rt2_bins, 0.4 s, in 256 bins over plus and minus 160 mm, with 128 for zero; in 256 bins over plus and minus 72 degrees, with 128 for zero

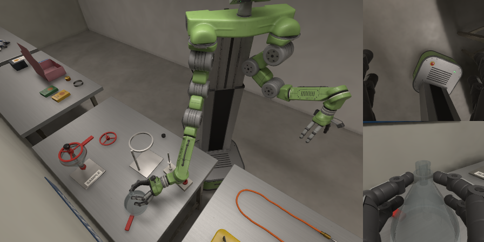R 534 -610 120, 26 -96 -11, -97 -26 0, 23, tips 18 -19 147, 18 20 147, -18 37 147, -18 -37 147. L 371 378 236, 10 -4 -99, 37 -93 8, 126, tips 18 74 147, 18 -74 147, -18 -74 147, -18 74 147. Base. Camera 957 -380 1073, -68 5 -73, 11 99 -4

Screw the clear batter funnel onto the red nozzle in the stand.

0 128 128 131 128 128 128 248 128 149 117 128 98 110 128 94 116 128 162 116 128 128 128 128 128 128 0 128 128 128 128 128 128 128 128 128 128 128 128 128 128 128
